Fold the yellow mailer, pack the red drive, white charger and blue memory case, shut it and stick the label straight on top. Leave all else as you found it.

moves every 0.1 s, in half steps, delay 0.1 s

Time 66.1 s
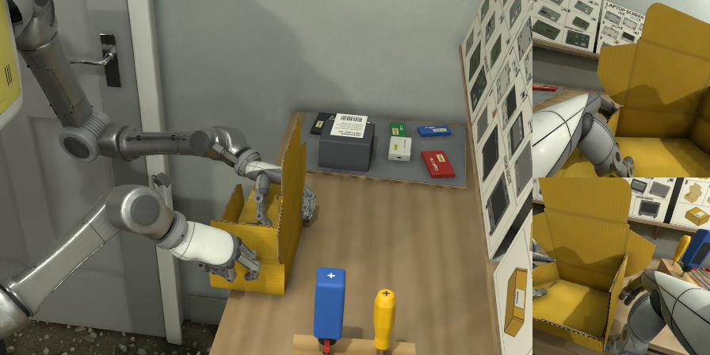C532 R483706498513591540597497475066t512512634i524596635m507593635r490544566e382692430 L510716550515561422404528503063t513486631i526406635m507406635r489457571e394699607

Rt499492500i503503500m500505500
Ri503503500
Ri503503500
R501508503 Li500509501
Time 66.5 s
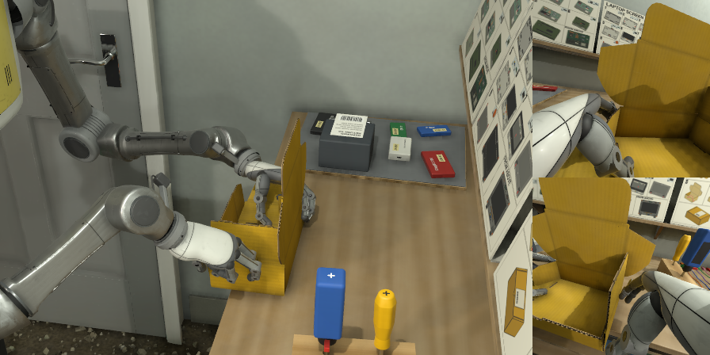C532 R483706498513591540597497475078t511504634i524597635m507598635r490544571e382692429 L510716550515561422404528503063t513486631i526406635m507406635r489457571e394699607

R496508507i504503500
R494508513500504500500e526512547
R493508517502514501500e525518563
R499506519502526501500 Li500509500
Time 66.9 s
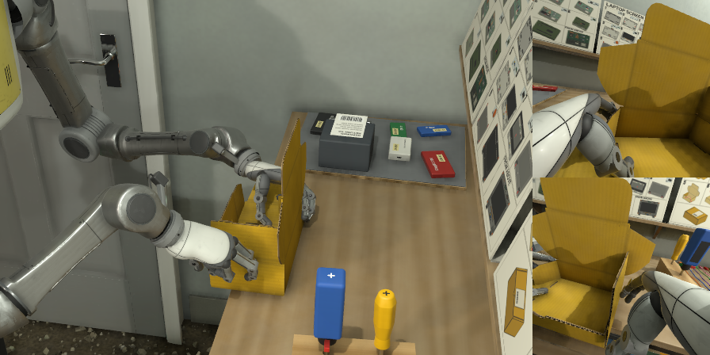C532 R481707499515591539596497472081t511503634i524602635m507599635r490544571e381693430 L510716550515561422404528503064t513486631i526406636m507406635r489457571e394699607

R503506517501534498500i505496500
R503506507499538497500i505495500
R505504496499534497500i504495500e528510572
R516504491i502496500
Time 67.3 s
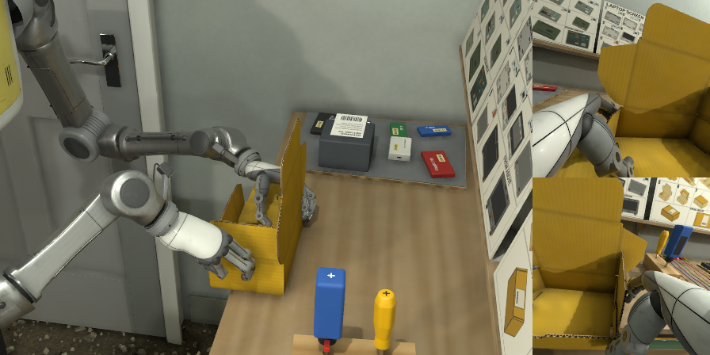C532 R481707502525590535586496449080t511503634i528600635m507599635r490544571e379698442 L510716550515561422404528503063t513486631i526406636m507406635r489457571e394699607

R528508490500498500500i500497501
R527510496501478503500i498500500
R517508500501466503500i498501500e551480486 Li500509499
R508510496502460504500t501503500i499501500
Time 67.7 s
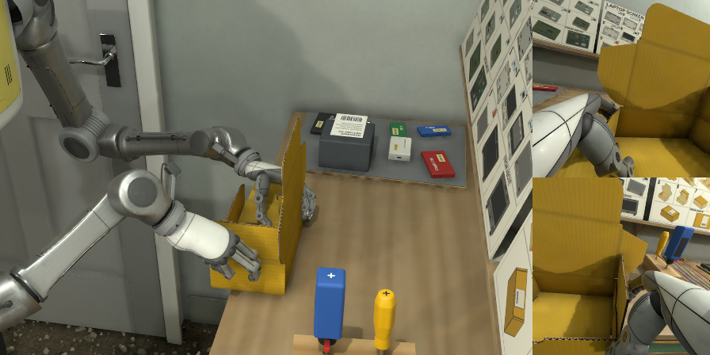C532 R485706501523591536588496453081t510501634i525598635m507599635r490544571e382696441 L510716550515561422404528503063t513486631i526406636m507406635r489457571e394699607

R506510492502462501500t501504500
R503510492502470501500
R502508497502480501500i503499501
Rt500501500
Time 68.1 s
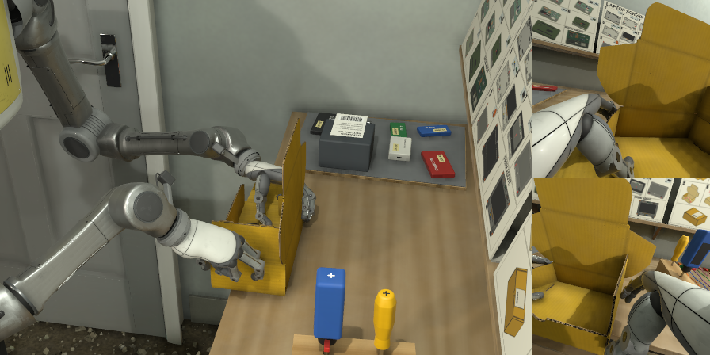C532 R484706499514591540596497473079t511504634i522600635m507599635r490544571e384691429 L510716550515561422404527503063t513486630i525407635m507406635r489457571e394699607

Rt500499500i504498501
Ri504497501
Li500508501
R505510503502496501500t500502500i505497500m500497500
R509510501502492501500t501506500i504495500m500494500
R513510499502488501500t501509500i504491500m500491500
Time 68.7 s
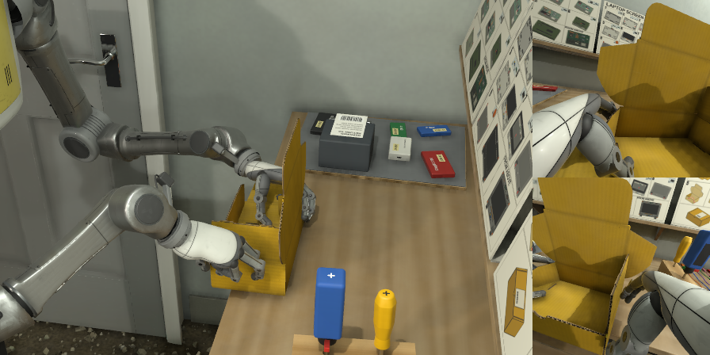C532 R484706499514591540597496475078t511505634i522600635m507597635r490544571e384691428 L510716550515561422404528503063t513486630i525406636m507406635r489457571e394699607

R513510499501488498500t502511500i503489500m500490500
R510510500502488497500t502510500i504487500m500489500
R507510500t501503500i504488500m500495500
R508510503502496497500t500502500i504489500m500495500
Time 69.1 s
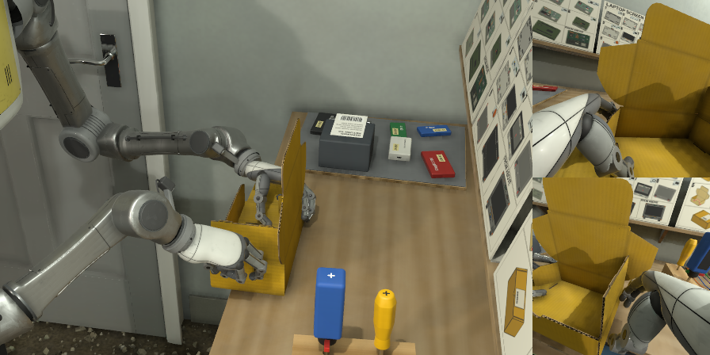C532 R486706497513590541598494481055t513517634i522592635m507585635r490544571e385689425 L510716550515561422404528503063t513486630i526406636m507406635r489457571e394699607

R507512504501498496500t500502500i503495500m500498500
R507512504502500494500i503496500
R507510504502504494500i503496500 Li500509500
R507510507502506497500i503496500
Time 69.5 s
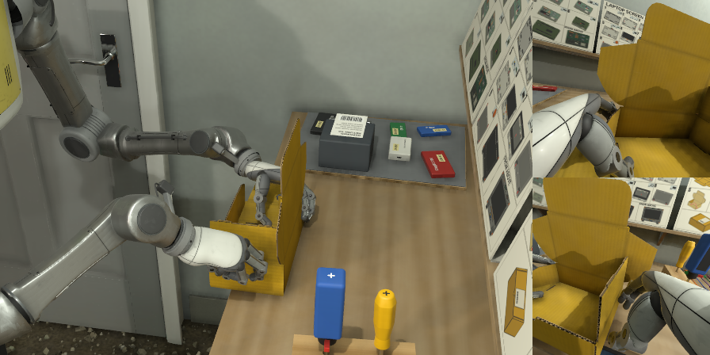C532 R487707497517590541597490479050t513519634i523587635m507582635r490544571e384690425 L510716550515561422404528504063t513486630i526406636m507406635r489457571e394699608

R507510507502508497500i502500501
R506508506501508498500t500506499i502498500m500496499r500500499
Rt501514498i502495500m500493498r500500497
Rt501518497i502492499m500492498
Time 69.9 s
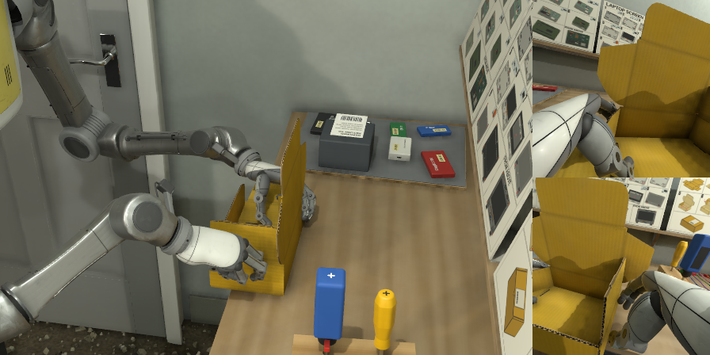C532 R488707498522589539596488473045t514522634i523584635m507580635r490544571e382692429 L510716550515561422404528504063t513486630i526406636m507406635r489457571e394699607

Rt499495501i502498501m500503501r500500501
Rm500506502 Li500508499
R504508505502500501500t498487502i502498501
R508510506502508501500t499493500i503500500m500504500
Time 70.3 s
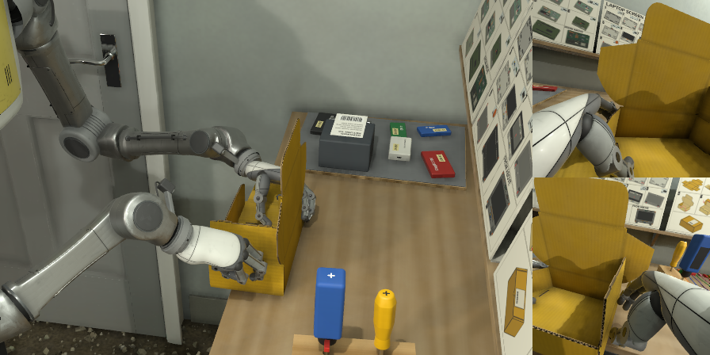C532 R488707497522589539595488473044t514522634i523583636m507581635r490544571e382692429 L510716550515561422404528504063t513486630i526407635m507406635r489457571e394699607

R510510507501518498500
R503506507496526485500i504502500m500502500e503528582 Li500508500
R495502504491528470500i504503500
R491500506487522455500i501502500
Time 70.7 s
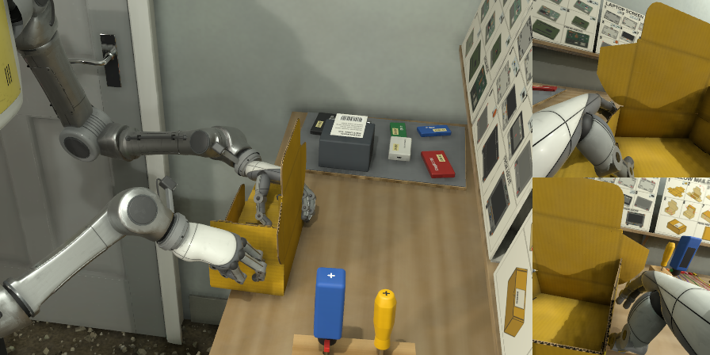C532 R488706497533588533590481460051t513516634i527583636m507584635r490544571e380695435 L510716550514562422404527504063t513486630i526407635m507406635r489457571e394699608

R492498509484514448500t500502500i499501500e461528565 Li500508501
R492500512478504447500t500503500i498500500
R493502514476494450500
R497504515478480461500t501504500
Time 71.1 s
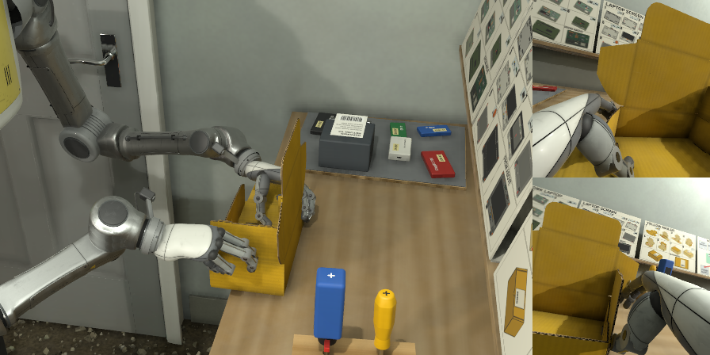C532 R487703498563575518575447461052t513516634i526584636m507584635r490544571e368699440 L510716550515561422404528504063t513486630i526406635m507406635r489457571e394699607

R503506514481464470500e525486471
R508508513483454482500e544476450
R510510514481450492500t501504501e559468445
R510512517478448500500e575460447
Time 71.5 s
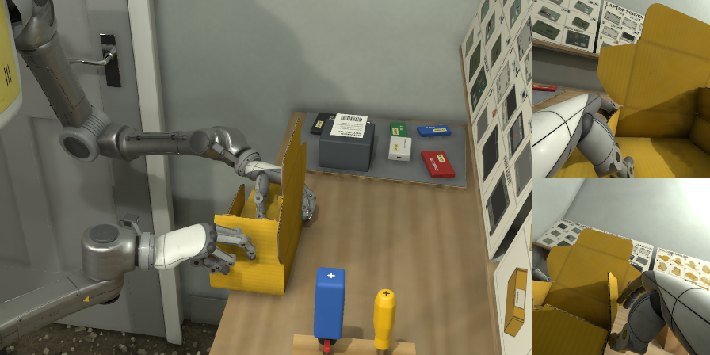C532 R487703500570567525570430489051t513517634i524585635m507584635r490544571e368695428 L510716550515561422404528504063t513486630i526406636m507406635r489457571e394699607

R509514518475448505500e593448445
R510518521473450508500i502498500e614432442
R510520521472452510500t501503500i502497500e632414444 Li500509500
R507522522471452511500
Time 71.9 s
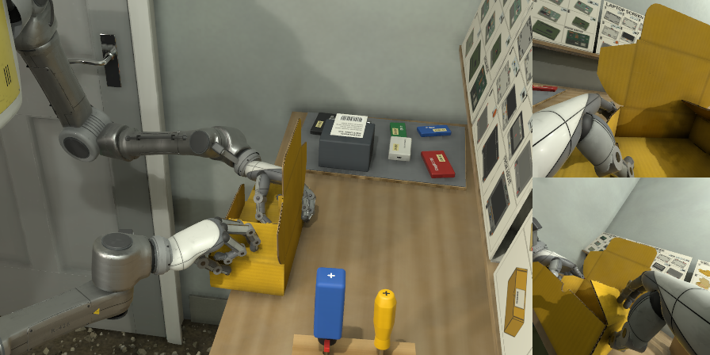C532 R487703503557575534570434527051t513518635i525586636m507584635r490544571e379683412 L510716550515561422404528504064t513486630i526406636m507406635r489457571e394699608

R506522523468458515500t501503499i501496500
R509524523466474518500
R511528519464492521500
R513528516459508525500t501504500m500499500e674378557
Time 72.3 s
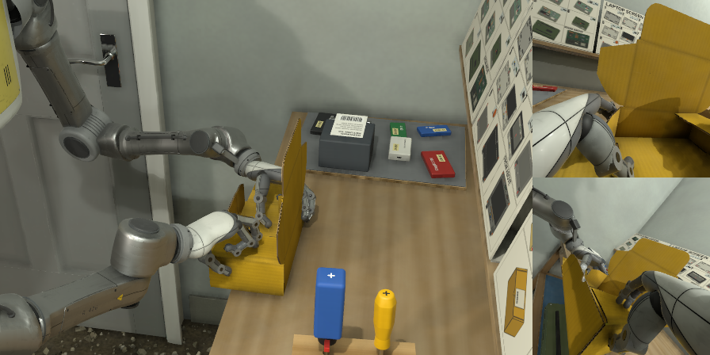C532 R488705506542587526566451557053t513515634i526582636m507585635r490544571e402660400 L510716550515561422404528504063t513486630i526406635m507406635r489457571e394699608

R512528511462516525500t501509500i499497500m500497500r500500499e656398579
R507522504474512516500t501512500r500500497
Rt502514499i499497499m500497500
Rt501513499m500497499r500500497
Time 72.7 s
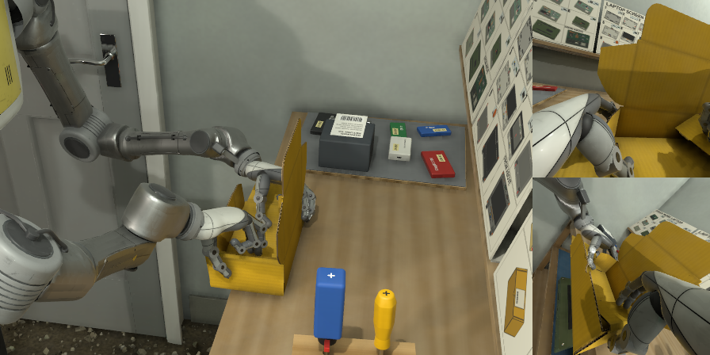C532 R488708507531595503575474561051t513514634i526579635m507584635r490544569e424641405 L510716550515561422404527504063t513486630i526406635m507406635r489457571e394699607

R503512502502502501500t501513499i500498500m500495499r500500497
Rt501509499i500501500m500496499r500500497
Rt501507500m500497500r500500497
R503512502499498502500t501513499i499500500m500495499r500501498 Li499509499
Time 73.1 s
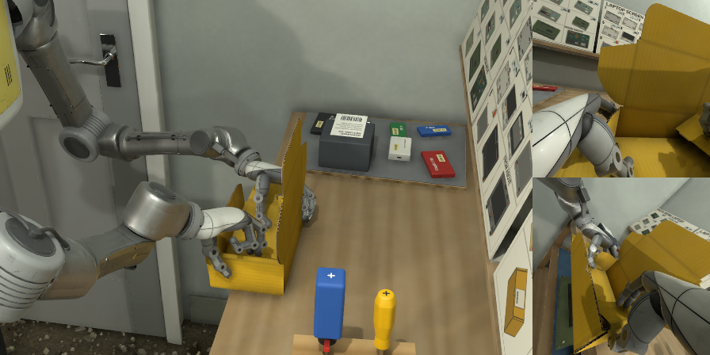C532 R488708507531595502575474560050t513515634i526578635m507584635r490544566e424640405 L510716550515561422404528504063t513486630i526406635m507406635r489457571e394699607

R503518502491486503500t502518498i499496500m500493499
R502524501482474505500t502520497i499495499m499491498
R504526501477470506500t502521497i500494499m499491499
R504524501477470506500t502521496i500495499m500491498 Li500509500
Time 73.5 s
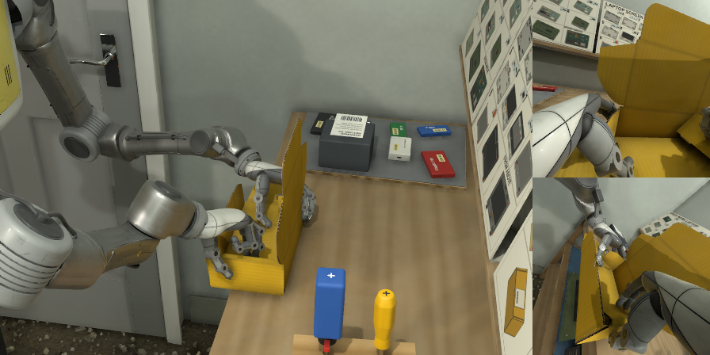C532 R488710506529596497568482571041t514520634i524575634m507580634r490545564e427636406 L510716550514561422404528504063t513486630i525406635m507406635r489457571e394699608

R503522499482466502500t502520496i500495499m500492499
R501522498489464498500t501521495i500495499m500492498 L495530487501500498500
R498522499494462494500t501521495i500495499m500493499 L496532485502500504500
R496520499498460492500t501521495i500495499m500494499 L496536485503500509500i500509501
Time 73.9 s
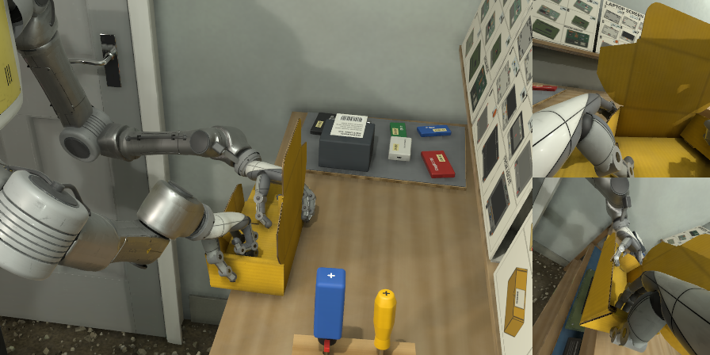C532 R487712506531595492549491587028t515527633i525569633m506572633r490545564e433628408 L510716550514562423404526504063t513486630i526407635m507406635r489457571e394699607

R496520499501460491500t501521495i499494499m500495499 L496538485504500515500
R497522501501460491500t500522495i499493499r499501498 L496538485504500519500
R496522502501460491500t499517496i500496499m500497499 L495540487505502521500
R495522504501462491500t498510499i501501501m500501501r500501497 L495538487505502518500t497519500i498506500
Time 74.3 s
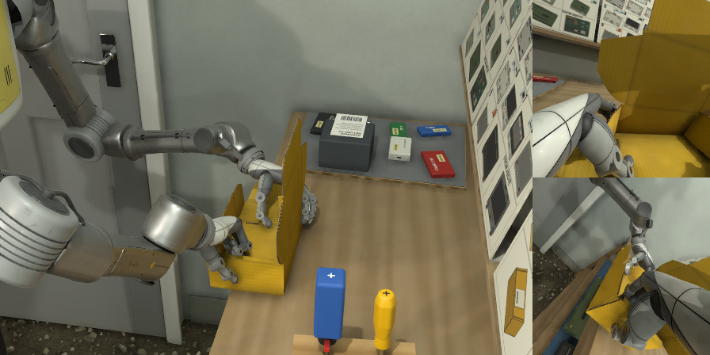C532 R486713505539592500522491597019t515531632i524565633m506567632r489545563e430628406 L510717550506565424401514504060t513484630i527409636m507406635r489457571e397699607

Rt498505499i501504501m500504501r500501498
R501516506t497502500i501505501m500506502
Rt497500500i500504501m500505502 Li499504500
R503512502502498501500t497500500i500503501m500504502r500499501
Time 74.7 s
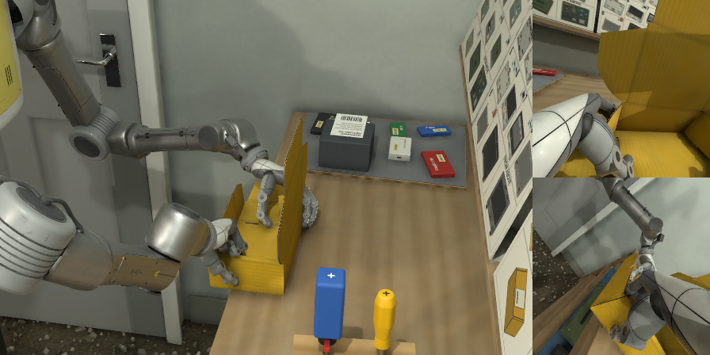C532 R486714505542591505510490599026t515528633i525570634m506571634r489546561e429629405 L510718550502566425400508505060t513484630i526409636m507406635r489457571e400698607

Rt498500500r500499503 Li499503500
Rt499501500i500501500r500499504
Rt498502500i500499500r500499505 Lr501500500
R501514498502498501500t499514497i499493498m500495498 Li499504499
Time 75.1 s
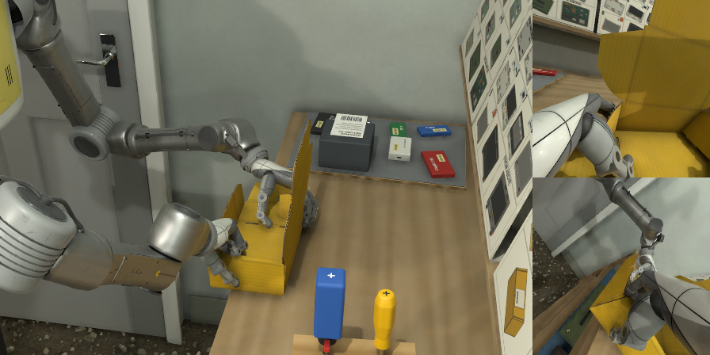C532 R486714506542591505509490599032t514525634i525573635m506574635r489545562e429630405 L510718549502566425400508505061t513484630i526407636m507406635r489457571e400698607

R502516497503494502500t501529491i499486496m500488495r500499502
R502516494503494502500t503537486i498482494m500484493r500500501
R503516492503494502500t502537485r500500499 Li499504500m499501500
R502514494505494503500t503539484i499489496m499491497r500500499
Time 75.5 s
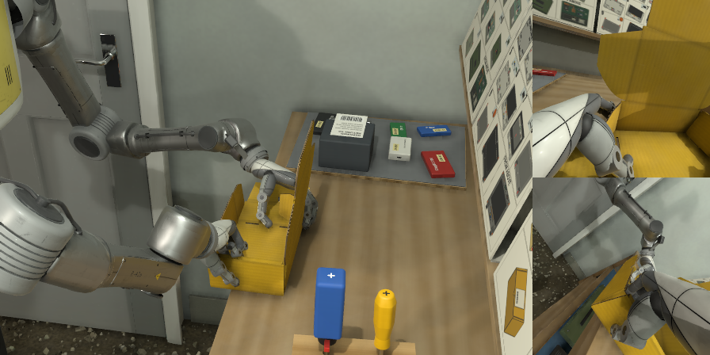C532 R486715505542591507506490599014t515531633i524561632m507560629r489546563e429630404 L510718549501566425400508505061t513483629i525407635m507406635r490456571e400698607

R501514491508494503500t502538483i499491497m499494499 Lr499500500
R501512488t502538484i499489497m499493499r500499499
R500512486506502502500t502537483i498488496m500492497
R501510484508504503500t502537483i497484494m500488495 L492532490
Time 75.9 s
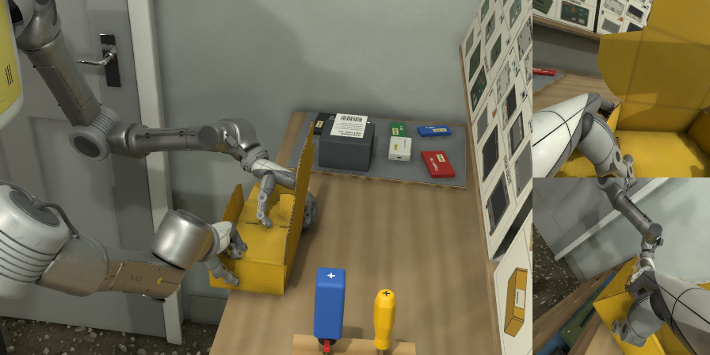C532 R486714504541591510503488599009t516535633i525562633m506560631r488548562e427630403 L510718549501566425400508505061t513483629i525406635m506406635r489456571e400698607

R501508481508506503500t501537483i497481493m500486494r501499499
R500508478t501536484m499485493 Lm501501499
R501506477503506502500t500534484i497480492m499483492
R501506481503504502500t499531485m499483491r500499499
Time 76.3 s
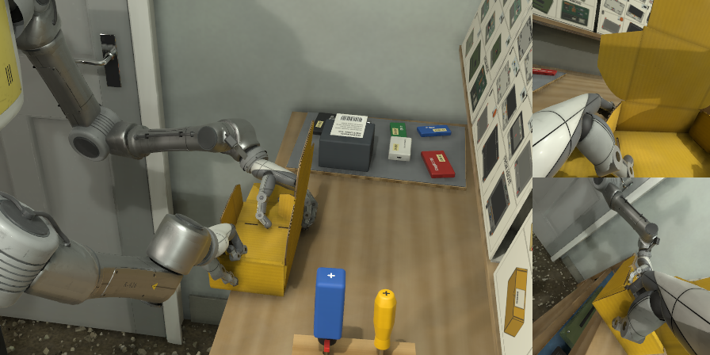C532 R485714502541591511505486599005t517540633i526562635m505561632r489548561e425632401 L509718549501566425400507505061t513485630i525407635m507407635r489456571e399698606

R501504484503504502500t499530485m501482490 Li500503501m500499501
Rt498529486m502481488 Li500502501
R502504489t497528486i498480491m501480488
Rt497527486 Li500501500
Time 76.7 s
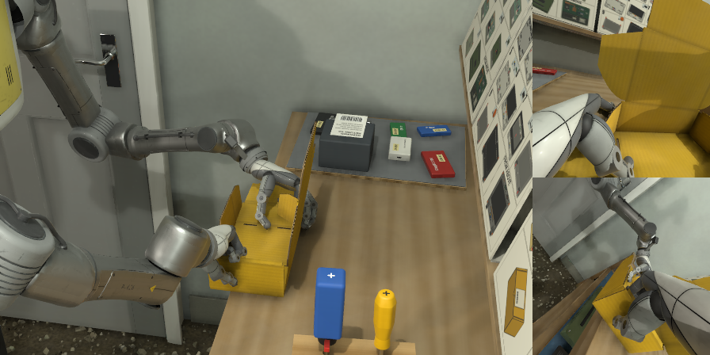C532 R485714501540591511507485599003t517542632i524562635m507562633r489547561e424632400 L509718549501565424400507504062t513486630i525408636m507406636r489456571e399698606

Rt496527486
Rt496527486i495481491
Rt496527487
Rt495525488i496484493m498483490 Li501500500
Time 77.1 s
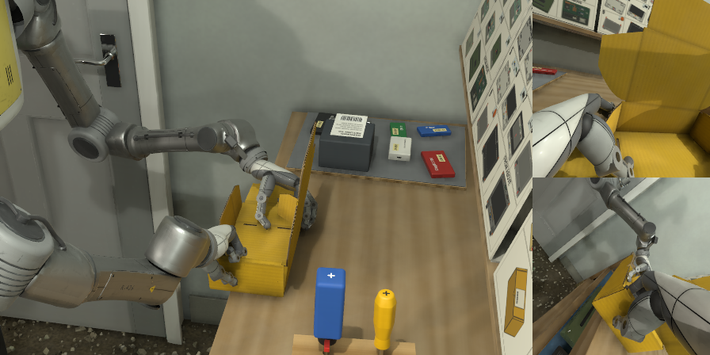C532 R485714501540591511507484599003t517542632i525562635m508561633r489547560e423632400 L509718549501565424400507504063t513486630i525408636m507406636r489456571e399698606

R503508492t493518492i499487494m498486492
R503516495t492512495i500489496m499488493
R504520498t492510496i499491497m500489494 Li500500499
R503524499t493509497m500491495
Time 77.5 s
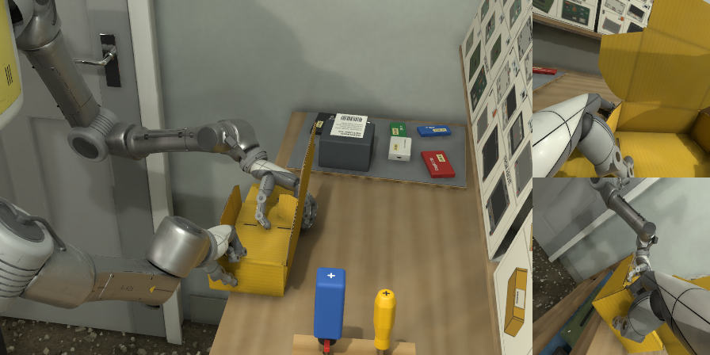C532 R485714501541591512507484598004t517541632i526562635m507561633r489547560e423632400 L509718549502565424400507504063t513485630i526407636m507406636r489456571e399698606

R503528499t494508497i498493497 Li500500499
R503530499t494508498i499494498
Rt501511496i499495498m499497500 Lr501500500
Rt500511497m499498500
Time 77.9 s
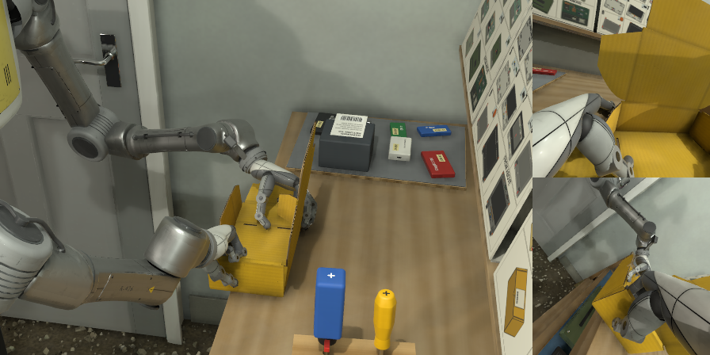C532 R485714501541590512508484598005t517539633i526561634m507560632r489547559e423633401 L509718549502565424400507504062t513485630i526406635m507406636r489456571e399698606

Rt500511497i499496499
Rt500510497 Li499500501
Rt500509497
R503532499t500509497
R503534499t500509497
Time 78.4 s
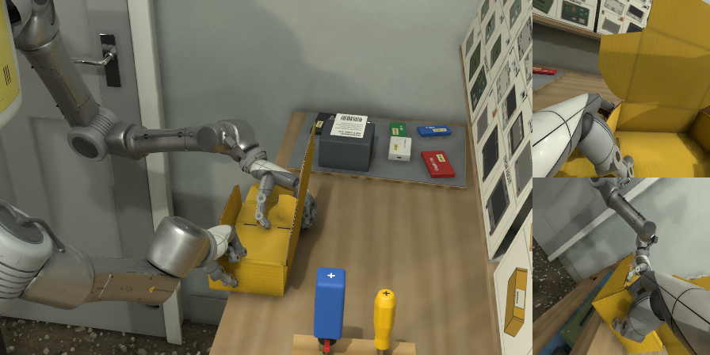C532 R485714501541591511508484598005t517540633i526561635m506561633r489547559e424633401 L509718549502565424400507504063t513485630i525406636m507406636r490456571e399698606

R503536499t500509497 Lr499501500
R503538499t500509497
Rt500509497m500498499
R503540499t500509497 Li501500500
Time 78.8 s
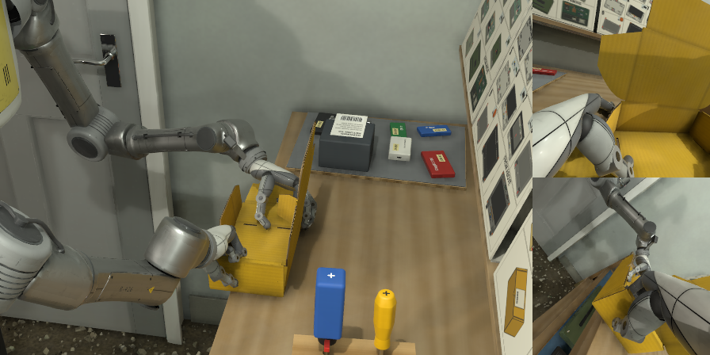C532 R485714501541590511508484598005t517540633i525561635m506561633r489547559e423633401 L509718549502565424400507504062t513485630i525406636m507406636r489457571e399698606

Rt500509497
Rt500509497
Rt500509497 Li500501500
Rt500509497 Lr500499500
Rt500509497
R503542499t500509497
R503544499t500509498
R504546498t500509498 Li500501499
